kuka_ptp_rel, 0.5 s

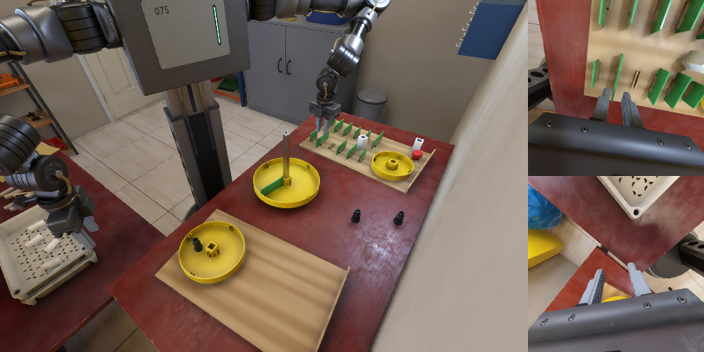R joints 96 65 -121 121 -66 -11 -115, 382 -423 150, 0 0 -100, -97 22 0, 42. L joints 78 74 -124 134 -56 -32 -112, 251 413 82, 0 0 -100, 95 30 0, 22. Torso joints 792. Base. Camera 938 -217 679, -65 34 -68, 50 87 -5

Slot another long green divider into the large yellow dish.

L: PTP_REL {A1 -2.21, A2 -0.86, A3 -0.15, A4 -1.44, A5 2.40, A6 -1.06, A7 -0.95}
